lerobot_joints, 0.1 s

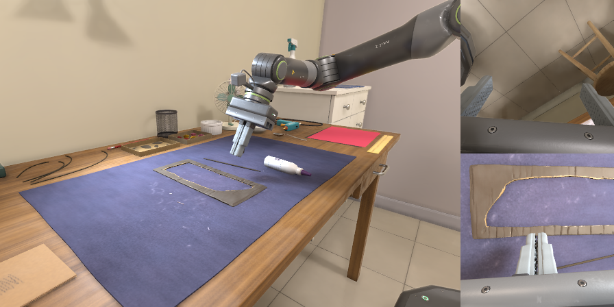R joints 2 69 95 -118 69 -2, 489 -569 65, 42 -7 -90, 12 -98 13, 2. L joints 48 -14 74 12 -111 81, 598 -27 84, 5 -31 -95, 81 -54 22, 110. Torso joints 632. Camera 912 -157 245, -66 -68 -30, -72 69 1
{"right_j1.pos": 1.9, "right_j2.pos": 68.5, "right_j3.pos": 95.2, "right_j4.pos": -117.8, "right_j5.pos": 69.1, "right_j6.pos": -2.4, "right_grip.pos": 1, "left_j1.pos": 48.4, "left_j2.pos": -13.7, "left_j3.pos": 74.2, "left_j4.pos": 12.0, "left_j5.pos": -110.9, "left_j6.pos": 80.6, "left_grip.pos": 100, "t1.pos": 632.0}

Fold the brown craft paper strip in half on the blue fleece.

{"right_j1.pos": 12.5, "right_j2.pos": 59.7, "right_j3.pos": 88.1, "right_j4.pos": -129.7, "right_j5.pos": 74.5, "right_j6.pos": -10.1, "right_grip.pos": 0, "left_j1.pos": 48.4, "left_j2.pos": -13.7, "left_j3.pos": 74.3, "left_j4.pos": 12.0, "left_j5.pos": -111.0, "left_j6.pos": 80.6, "left_grip.pos": 100, "t1.pos": 632.1}
